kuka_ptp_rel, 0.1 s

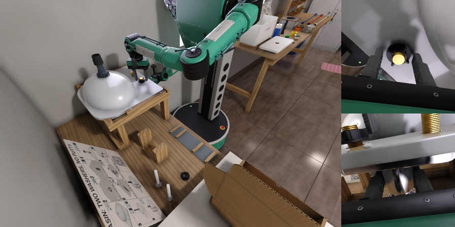R joints -22 -6 -12 108 16 11 -25, 514 -126 174, 99 8 12, 8 -100 -1, 44. L joints 75 9 -88 95 75 -91 128, 507 -75 250, -1 0 -100, 68 -74 0, 50. Torso joints 705. Base. Camera 879 667 751, -43 -56 -70, -76 65 -5

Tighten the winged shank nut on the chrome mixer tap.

R: GRIP(24.8)
L: PTP_REL {A1 -0.51, A2 0.05, A3 0.59, A4 0.06, A5 -0.46, A6 -0.45, A7 5.48}
